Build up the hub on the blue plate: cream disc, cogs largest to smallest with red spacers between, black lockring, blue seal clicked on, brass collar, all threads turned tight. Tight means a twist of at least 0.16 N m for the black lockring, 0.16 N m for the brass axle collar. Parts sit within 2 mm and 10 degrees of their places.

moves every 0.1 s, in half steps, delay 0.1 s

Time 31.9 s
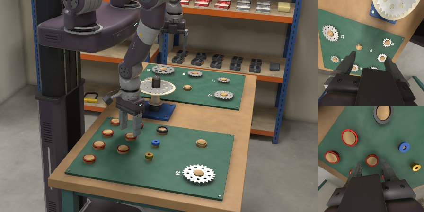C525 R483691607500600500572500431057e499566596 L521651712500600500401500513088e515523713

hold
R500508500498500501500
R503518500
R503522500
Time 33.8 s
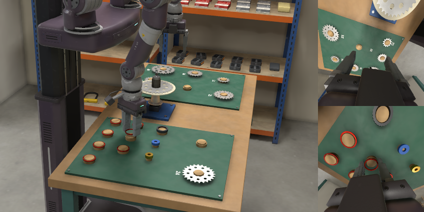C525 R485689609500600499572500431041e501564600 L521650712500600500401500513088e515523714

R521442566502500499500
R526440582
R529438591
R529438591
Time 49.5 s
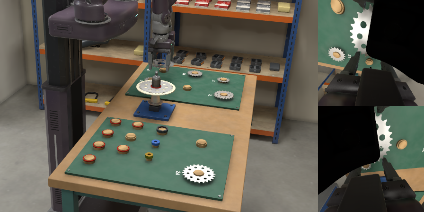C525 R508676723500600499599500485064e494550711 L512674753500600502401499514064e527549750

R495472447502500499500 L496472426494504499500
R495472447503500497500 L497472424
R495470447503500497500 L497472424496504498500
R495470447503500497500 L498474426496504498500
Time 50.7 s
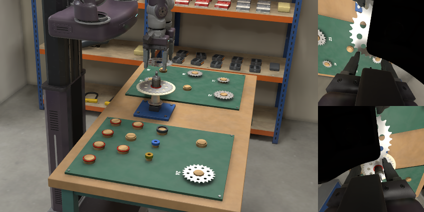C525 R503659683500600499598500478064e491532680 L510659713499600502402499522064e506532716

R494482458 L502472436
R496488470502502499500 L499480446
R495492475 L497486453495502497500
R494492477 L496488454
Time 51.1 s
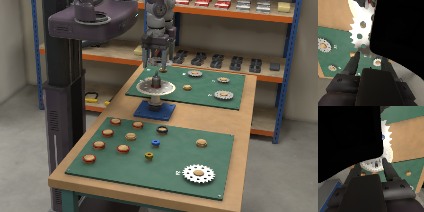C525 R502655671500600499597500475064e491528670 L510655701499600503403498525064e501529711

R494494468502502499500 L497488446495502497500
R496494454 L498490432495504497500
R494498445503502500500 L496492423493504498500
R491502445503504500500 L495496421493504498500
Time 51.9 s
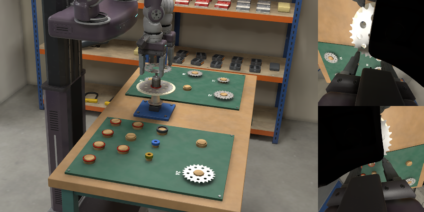C525 R500655653500600499596500472064e489528656 L508655682499600504404499528064e497532703

L500496487
R499502508
R499502508
hold
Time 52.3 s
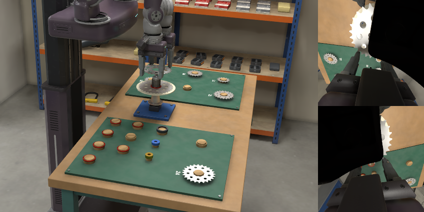C525 R500656652500600499596500472064e489529655 L508656682500600503404499528064e497533703

hold
hold
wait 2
R500502510504496499500 L498494488493498498500
R505502509504492499500 L498494488496494498500
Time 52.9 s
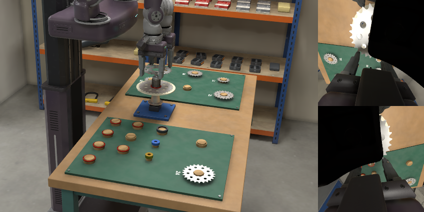C525 R500656652500600499596500472064e489529655 L508656682500600503404499528064e497533703

R506502511506490498500 L497494490497490497500
R506502511506488498500 L495494488497488497500
R503502510504490499500 L495494488496490498500
R502504509504494499500 L497496487496494498500
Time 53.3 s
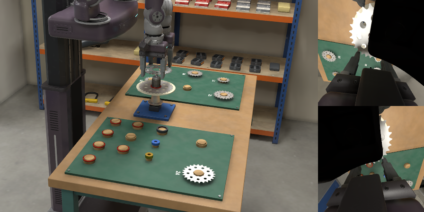C525 R502656652501600501598499479064e492529654 L508656682500600505402499521064e496533702

R499512511504496499500 L497504487
R498520510 L498514488
R498524510 L500518487
R498524510 L500518487
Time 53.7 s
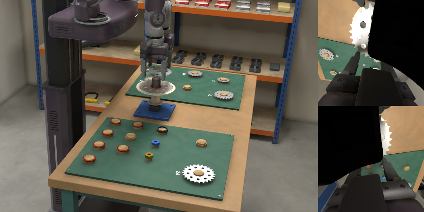C525 R502658652501600501598500481064e494531653 L507658683500600506402499519064e496535701

R498520510 L500516487
R498514510 L500512487
R498512510 L500510487
R498514510 L500508487
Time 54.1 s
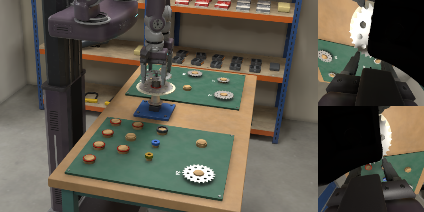C525 R502663652501600501598500481064e494535653 L508662683500600506402499519064e497538699

R498514510 L500508487
R498514510 L500508487
R498518510 L500514487
R498524510 L500520487
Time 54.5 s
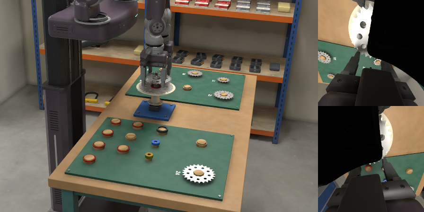C525 R502666652501600502598500481064e494538653 L507665683500600506402499519064e498540698

R500526510 L500524487
R499526508 L500522487
R499518508 L500514487
R499510511 L500506487
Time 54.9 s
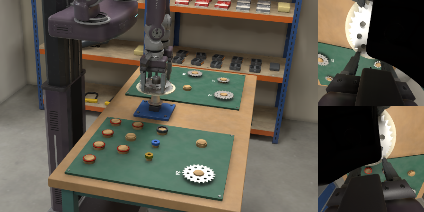C525 R502671652501600502598500482064e494543653 L507670683500600506402499519064e499545696

R499504508 L500500490
R498500504502500499516 L501496492493500498516
R496500495500500500500 L502496499492500499500
R493500488496500501500 L502496506491500502500
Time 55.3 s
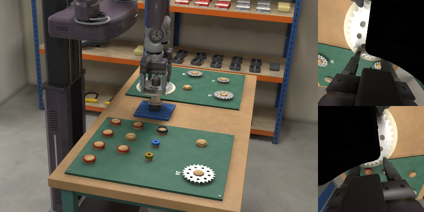C525 R502672652501600502598499482080e494545653 L508671682501600504402500519068e499546696

L500498510
L498498507497500500500
hold
hold
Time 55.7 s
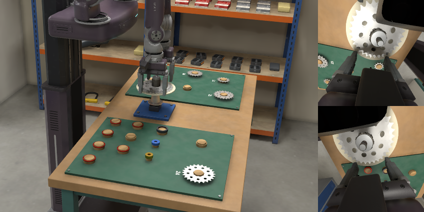C525 R502672651500600500598500482080e492545653 L508671683500600500402500519080e500545697

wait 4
R501500502 L498500504
hold
hold
R500498503 L500498503
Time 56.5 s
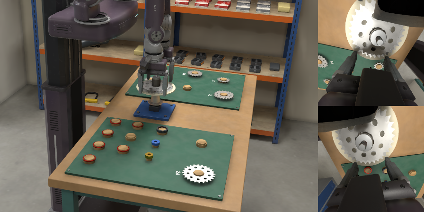C525 R502672650500600500598500482080e492545653 L508671683500600500402500519080e500545697

hold
R500496503 L498496504
R498482501 L499482508
R495470497500502500477 L503464519
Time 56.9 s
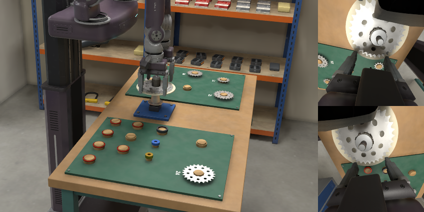C525 R502672650500600500598500482080e492545653 L508671684500600500402500519080e500545697

R490474491500508500500 L511454545500504500500
R483488483500518500500 L518452571500508500500
R477504469500528500500 L523450587500508500500
R471520459500532500500 L526448590500508500500
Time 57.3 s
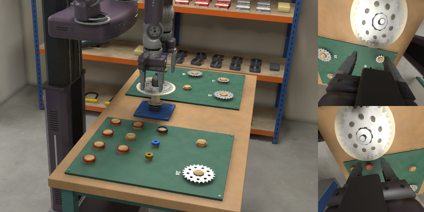C525 R500668648501600500597500475057e491541651 L510662692500600500402500522080e502536705

R470538455498536501500 L523454585500508500500
R469550453498538501500 L519460570500506500500
R469558453498536501500 L514472551501504502500
R470560455499534498500 L507482533501504502500
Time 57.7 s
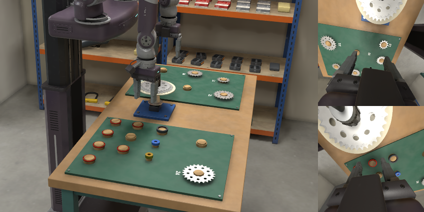C525 R494676639500600500587500452057e486548642 L515652709500600499404501527080e506526719

R472554461499532498500 L504492517
R479542468497526500500
R486530480498516501500
R494520489
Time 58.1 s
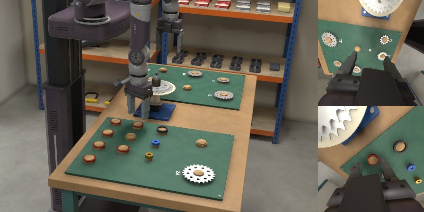C525 R489687630500600501574500433057e482560635 L517650713500600500404500528080e506524723

R497510497497502500500
R500504500
hold
R497498503500500500500
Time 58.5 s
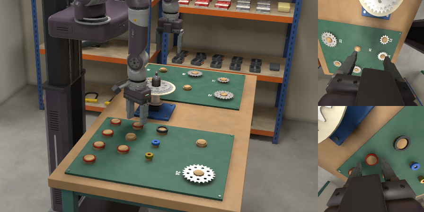C525 R488691629500600500572500431057e480564635 L517650713500600500404500528080e507524723

R498498501
hold
hold
hold
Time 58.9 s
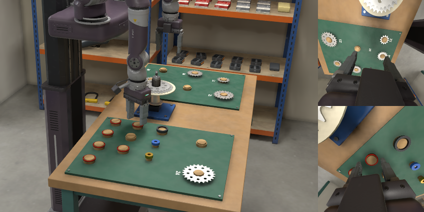C525 R488691629500600500572500431057e480563635 L517650713500600500404500528080e507524723

R503508503
R505518503
R505520503
R503516500
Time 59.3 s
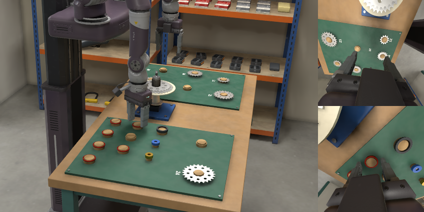C525 R489693629500600500572500431057e481566635 L517650713500600500404500528080e507524723

R500510500
hold
L497498503
R497498503500500500473
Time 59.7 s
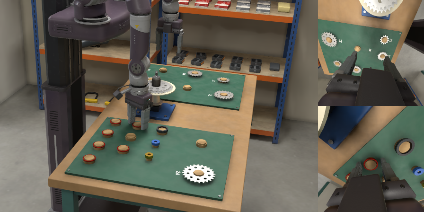C525 R489695629500600500572500431057e482568635 L517650713500600500404500528080e507524723

hold
R500498503
hold
R498498501
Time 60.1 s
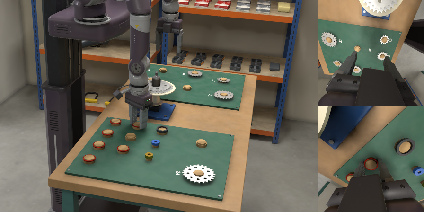C525 R489695629500600500572500431041e482568635 L517650713500600500404500528080e506524723

hold
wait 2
R500480503
R499462506
R504444517
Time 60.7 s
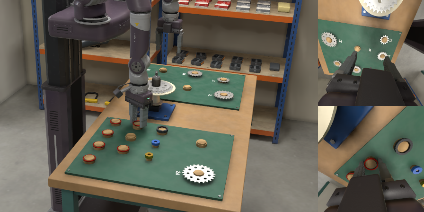C525 R490693629500600500572500431041e482567635 L517650713499600500404500528080e506524723

R510430531
R516420547
R519418557
R521420563
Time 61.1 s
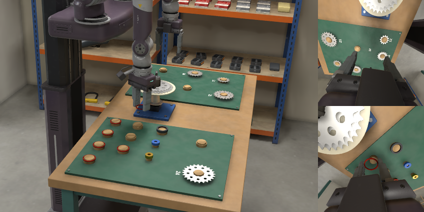C525 R493675637500600499572499431041e482549644 L517650713499600500404500528080e507524723

R521422566503500500500
R523426569
R524432573e544430547 Le498500501
R526440575
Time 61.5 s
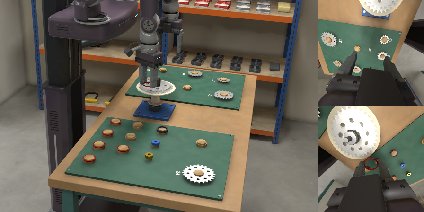C525 R499659651500600499572500431041e486532655 L517650713499600500404499528080e506524723

R524450573
R521472569
R519494560
R512520539
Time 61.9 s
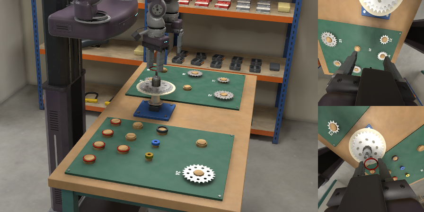C525 R504652664500600499572500431041e488526663 L517650713500600500404500528080e506524723

R507536520
R501536507
R500526503
R498512501
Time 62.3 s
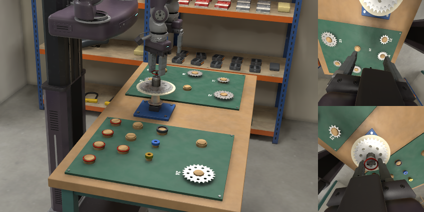C525 R505659667499600500572500431041e493532667 L517650713500600500404500528080e506524723

Re551498502
R496498501
hold
hold
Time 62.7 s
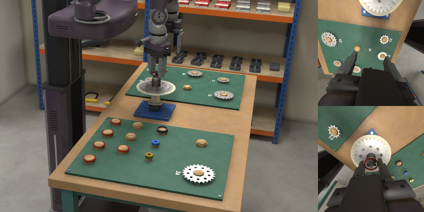C525 R505660667500600500572500431041e500532667 L517650713500600500404500528080e506524723

hold
hold
hold
R497500500
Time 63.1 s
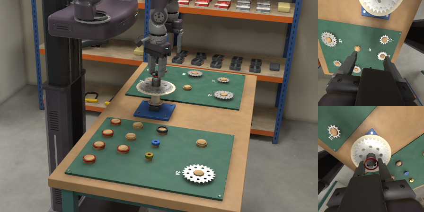C525 R505660667500600500572500431041e500532667 L516650713500600500404500528080e506524723

hold
hold
hold
hold
hold
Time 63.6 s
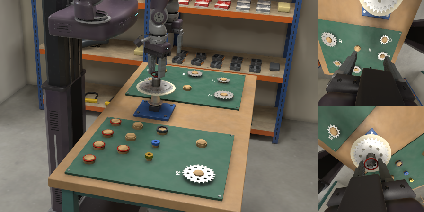C525 R505660667500600500572500431041e500533667 L517650713500600500404500528080e506524723

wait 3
R498500501
R498502501
R498506501
R498510501
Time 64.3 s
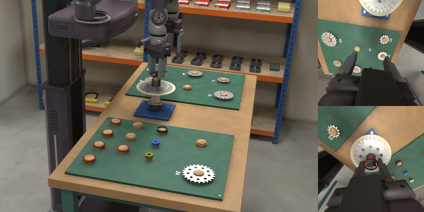C525 R505661667500600500572500431041e500533667 L517650713500600500404500528080e506524723

R498512501
R498512501
R497510500
R497512500
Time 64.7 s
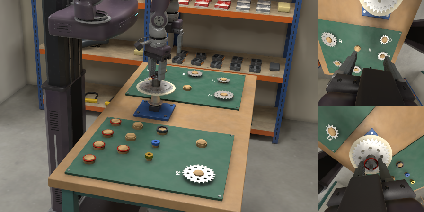C525 R505664667500600500572500431041e502536667 L517650713500600500404500528080e506524723

R498516501
R498522501
R498526501
R498524501
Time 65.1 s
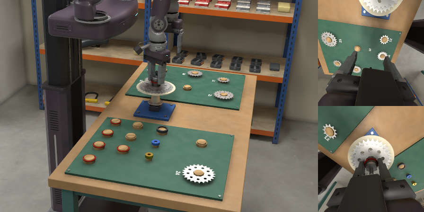C525 R505669667500600500572500431041e505541667 L517650713500600500404500528080e506524723

R497514500
R497504500502500499516
hold
hold
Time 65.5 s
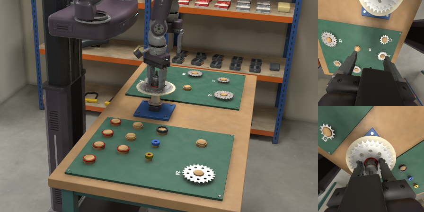C525 R505671667500600500572500431057e506543667 L517650713500600500404500528080e506524723

hold
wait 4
R501498502
hold
hold
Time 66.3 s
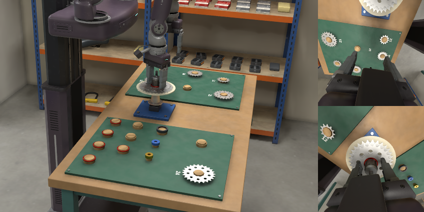C525 R505671667500600500572500431057e506543667 L517650713500600500404500528080e506524723

hold
R498484501
R497466500
R497444500
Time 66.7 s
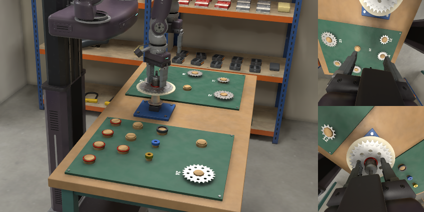C525 R505669667500600500572500431057e506542667 L517650713499600500404500528080e506524723

R493428498
R491428495
R487440490498500501500
R488458489
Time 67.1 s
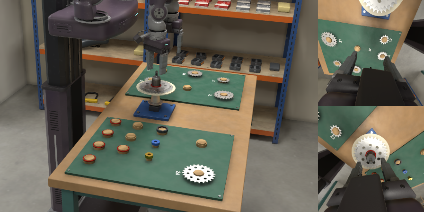C525 R504655667500600500572500431057e497529666 L517650713499600500404500528080e506524723

R491474492
R495486497
Re511494501
Re514498501
